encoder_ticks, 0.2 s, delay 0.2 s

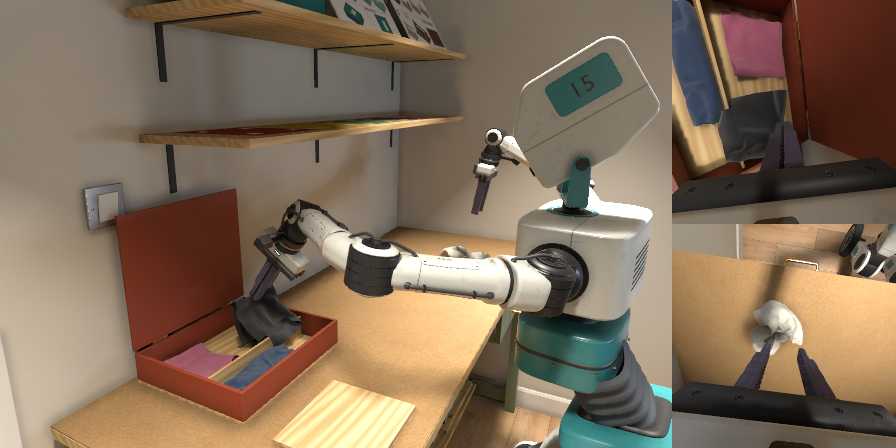R joints 111 65 -82 67 89 -108 -7, 497 -518 221, 18 2 -98, -16 99 0, 50. L joints 103 49 -97 78 75 -68 -48, 678 360 140, 56 9 -82, 81 13 57, 3. Torso joints 255. Base. Camera -179 1092 596, 62 -75 -25, -77 -63 -1
3312,2791,1112,2814,3059,819,1971,50,3223,2609,941,2941,2906,1280,1502,3,255,0,0,2048

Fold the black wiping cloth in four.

3314,2789,1112,2811,3059,816,1969,50,3212,2574,910,2875,2921,1325,1480,4,253,0,0,2048
